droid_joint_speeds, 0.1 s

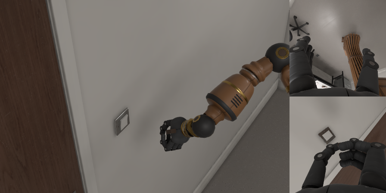R joints -12 122 119 -123 68 131, 535 -570 1262, 44 -63 -64, 1 72 -70, 0, tips 0 0 145, 23 11 109, 0 12 108, -23 11 109. L joints -10 141 120 -47 58 -68, 435 370 1246, 0 0 -100, 0 -100 0, 126, tips 0 76 145, 23 -74 147, 0 -74 147, -23 -74 147. Torso joints 859. Camera 778 657 2505, -11 -75 -65, -98 18 -4

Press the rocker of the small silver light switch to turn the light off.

[-0.69, 0.23, -0.35, -0.94, -0.26, 0.64, 1.00, 0.000, 0.000, 0.000, 0.000, 0.000, 0.000, 0.000, 0.000, 0.000, 0.000, 0.000, 0.000, 0.00, 0.00, 0.00, 0.00, 0.00, 0.00, 0.00, 0.000, 0.000, 0.000, 0.000, 0.000, 0.000, 0.000, 0.000, 0.000, 0.000, 0.000, 0.000, 0.001]
